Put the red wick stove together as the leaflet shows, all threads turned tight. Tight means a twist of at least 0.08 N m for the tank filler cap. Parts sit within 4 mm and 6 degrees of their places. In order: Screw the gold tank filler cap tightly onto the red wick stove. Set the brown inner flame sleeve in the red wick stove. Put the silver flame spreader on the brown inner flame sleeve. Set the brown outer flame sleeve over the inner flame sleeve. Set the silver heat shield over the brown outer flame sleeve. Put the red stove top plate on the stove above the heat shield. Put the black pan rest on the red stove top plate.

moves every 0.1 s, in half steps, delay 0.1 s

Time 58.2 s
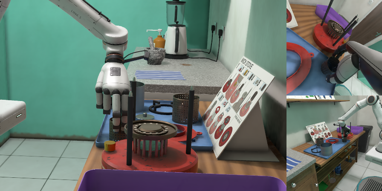C513 R486605583500600500507500400087t521512677i534620678m509620678r486557594l469556584e390487619

Rt500510500i500489500m500488500
Rt500509500i500495500m500495500
Rt500497500i500499500m500499500
Rt501508499i499495499m500496499r500500499l501500499
R498500498t501519497i499489498m500490497r500500496l501501496
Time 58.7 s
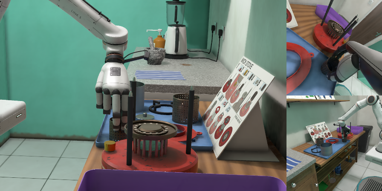C513 R486605583500600500507500400069t521520677i534611678m509610678r486557594l469556584e390487619

Rt502530494i499485497m500486496
Ri499486498r500500496l501501496
Rt502530494i499484497m499484496r500500496l501501497
R498498500t502529495i498484498m499485497r500501496l501501497
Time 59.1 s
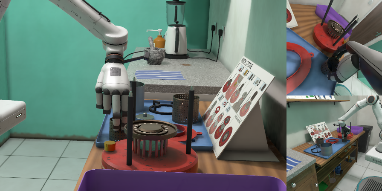C513 R486605583500600500507500400065t521522676i534609678m509608677r486557589l470557580e390487619

Rt502528495r500501496l500501497
Rt502527495i499485498m500486497r500501496l500501497
Rt501526496i499486498m500487497r500501496l500501497
Rt501524496i499487498m500488497r499501496l500501497
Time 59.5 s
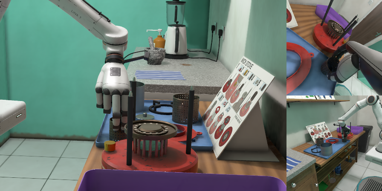C513 R486605583500600500507500400065t522522677i534608678m509607678r486558584l470558576e390487619

R498496500t501523496r499501497l500501497
R498482498r499502498
R498458498500498500500i499488498m500489497l500500499
R498432500t501522497r500502499
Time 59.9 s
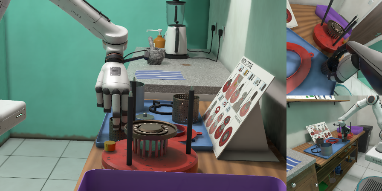C513 R486604583500600500507500400065t521521677i534608678m509607678r486559580l469560572e389486619

R498412500502496500500
R498400500502496500500
R498392498500496500500t501523497
R499392496500494500500
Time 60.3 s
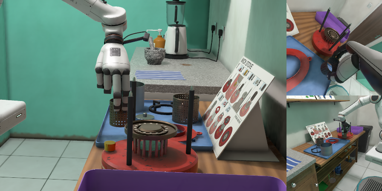C513 R486586583501600501509500400065t521521677i534608678m509607678r486561579l469559572e381483619

R503390493500494500500
R509392484500494500500
R518398474500492502500
R527404461500490502500
